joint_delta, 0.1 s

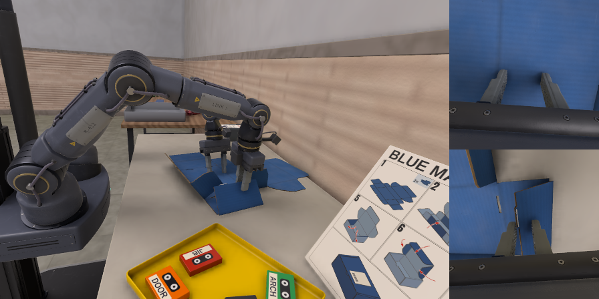R joints 4 42 3 63 -16 76 -8, 585 -254 62, -2 12 -99, 18 -98 -12, 22. L joints -16 56 14 67 -20 59 -46, 568 -50 17, 5 -27 -96, -98 -18 0, 50. Torso joints 380. Base. Camera 303 -879 397, 31 89 -32, 95 -31 6

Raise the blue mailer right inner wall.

R496502480483467503493500 L502513494510494483502501 T499 B500500500
